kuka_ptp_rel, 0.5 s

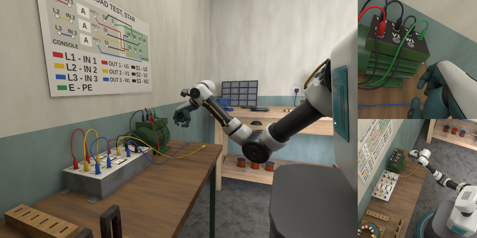R joints 41 23 102 14 -94 22, 600 -366 121, 14 7 -99, 94 -33 10, 8, tips 18 31 107, 18 63 108, 6 43 74, -10 40 66, -22 39 59. Torso joints 246. Base. Camera 176 367 306, 50 -85 -17, -86 -51 -2

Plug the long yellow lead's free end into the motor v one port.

PTP_REL {A1 -8.50, A2 3.84, A3 3.39, A4 -4.11, A5 2.62, A6 -14.84}
GRIP(7.5)
